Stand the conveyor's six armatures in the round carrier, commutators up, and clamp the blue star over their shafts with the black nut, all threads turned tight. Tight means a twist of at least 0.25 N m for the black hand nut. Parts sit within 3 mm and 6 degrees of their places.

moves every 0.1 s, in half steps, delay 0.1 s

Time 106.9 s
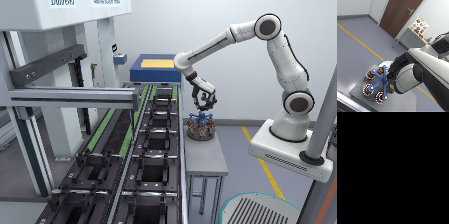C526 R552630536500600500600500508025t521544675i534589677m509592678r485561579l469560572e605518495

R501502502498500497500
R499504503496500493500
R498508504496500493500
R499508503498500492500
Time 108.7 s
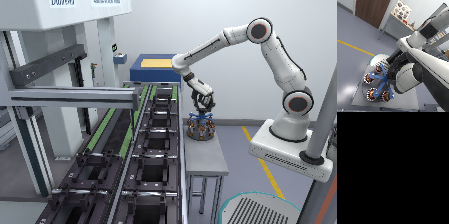C526 R552634536501600500589499454025t521544676i534588677m509592678r485561579l469560572e601523504

R507498500498620504500
R506498499497618502500
R504498500497620502500
R504498500499618503500
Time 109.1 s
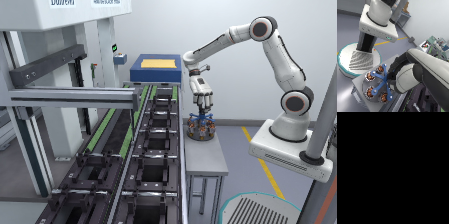C526 R553634536501600499509499400025t521544676i534588677m509592678r485561579l469560572e610520510

R503496498499618503500
R503496498499618503500
R502496499499618503500
R502496499502616503500
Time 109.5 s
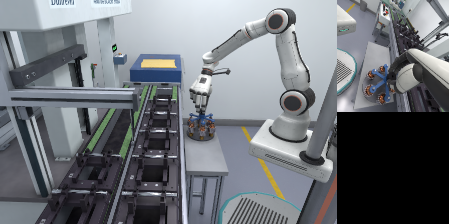C526 R553634535501600498436499423025t521544676i534588677m509592678r485561579l469560572e627511503

R503496501502612503500
R501496502501604502500t502529490i498489496m500484493
R501496502503590501500t500513496i499495498m500492497
R501496502503572501500t499500500i499500500m499500500
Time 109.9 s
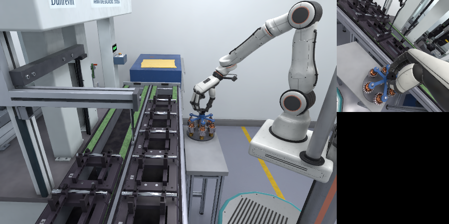C526 R553634535500600498400500490026t522544676i534589677m509592678r485561579l469560572e641505487

R503494501503562501500t499499500i500501500m500501500
R501496502502558499500t499498500i500501500m500501500
R501496502503540501500t499498500i500501500m500501500
Rt499496500i499502500m500503500
